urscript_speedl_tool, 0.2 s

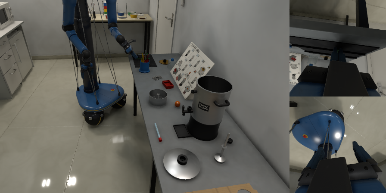R -511 884 1644, -11 99 11, -65 2 -76, 94. L -58 736 1767, 64 77 4, -6 0 100, 5. Base. Camera 1520, 2 56 83, 100 -3 0

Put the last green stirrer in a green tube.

speedl(in_tool([0.000, 0.000, 0.000, 0.00, 0.00, 0.00]), a=5) # right
rq_move(0) # right
speedl(in_tool([-0.026, -0.007, -0.032, 0.01, 0.01, -0.03]), a=5) # left
rq_move(255) # left
set_base([0.000, 0.000, 0.00])
